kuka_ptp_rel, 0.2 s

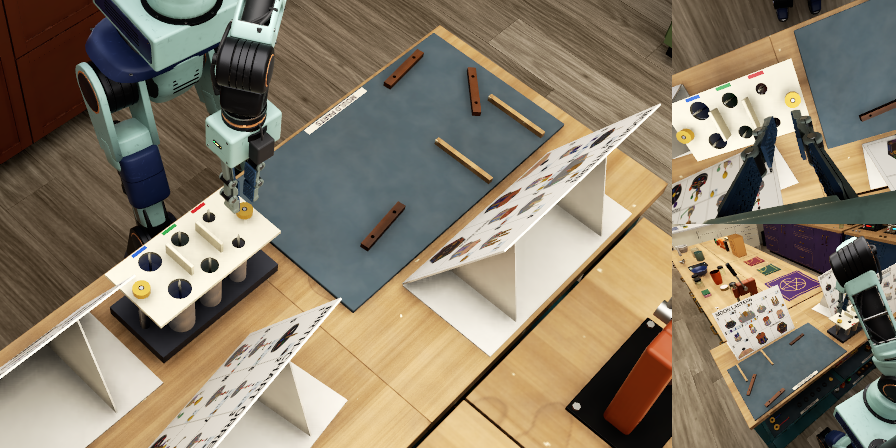R joints -22 36 -63 97 35 68 126, 484 -193 199, 1 -1 -100, -7 100 -1, 24. Torso joints 407. Base. Camera 1296 -801 1539, -41 42 -81, 62 78 9

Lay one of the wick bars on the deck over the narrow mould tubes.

PTP_REL {A1 -5.25, A2 -2.89, A3 1.00, A4 3.82, A5 -2.33, A6 -2.64, A7 -3.77}
